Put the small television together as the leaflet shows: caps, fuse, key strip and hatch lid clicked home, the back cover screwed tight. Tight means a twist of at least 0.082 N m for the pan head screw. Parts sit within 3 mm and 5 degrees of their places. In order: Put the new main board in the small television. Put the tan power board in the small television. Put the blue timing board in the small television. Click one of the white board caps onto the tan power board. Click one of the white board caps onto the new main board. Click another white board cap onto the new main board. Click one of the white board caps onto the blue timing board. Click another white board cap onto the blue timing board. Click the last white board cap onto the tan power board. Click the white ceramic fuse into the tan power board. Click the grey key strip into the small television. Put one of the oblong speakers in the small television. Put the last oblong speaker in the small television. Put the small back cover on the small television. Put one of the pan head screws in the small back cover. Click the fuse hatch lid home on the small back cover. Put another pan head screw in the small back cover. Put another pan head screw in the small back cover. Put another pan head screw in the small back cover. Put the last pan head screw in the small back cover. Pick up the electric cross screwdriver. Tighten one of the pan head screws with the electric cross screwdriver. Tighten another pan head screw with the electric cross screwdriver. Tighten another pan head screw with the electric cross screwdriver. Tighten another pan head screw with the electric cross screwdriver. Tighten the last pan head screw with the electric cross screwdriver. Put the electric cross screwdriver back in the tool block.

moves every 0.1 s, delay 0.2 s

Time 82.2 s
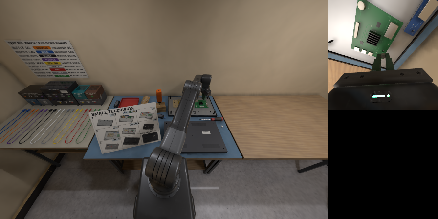C545 R599677464516598508452501588012e540593386 E500545

R500508499
R500508499
R499508498
R499506499
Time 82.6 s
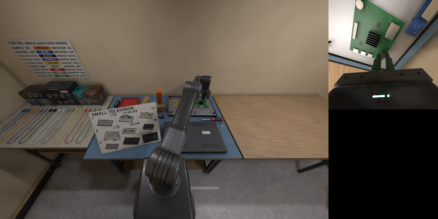C545 R599680464516598508452501588012e540595386 E500545

R499505499
R499507499
hold
hold
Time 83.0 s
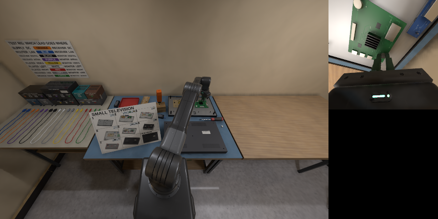C545 R599682464516598508452500588012e540597386 E500545

R500504498
R500502498
R500501498
R499499498
